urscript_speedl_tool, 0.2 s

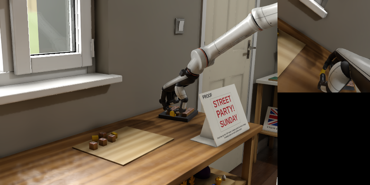R 160 406 1429, 1 100 -3, -70 3 71, 7, tips 25 46 155, 26 85 157, 9 64 89, -14 62 80, -32 60 73. Base. Camera 1218, 0 21 98, 100 -1 0

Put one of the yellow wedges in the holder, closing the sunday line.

speedl(in_tool([-0.134, 0.028, -0.001, 0.04, -0.01, -0.42]), a=5)
rq_move(255)
set_thumb([0.000, 0.000, 0.000])
set_index([0.000, 0.000, 0.000])
set_middle([0.000, 0.000, 0.000])
set_ring([0.000, 0.000, 0.000])
set_little([0.000, 0.000, 0.000])
set_base([0.000, 0.000, 0.00])
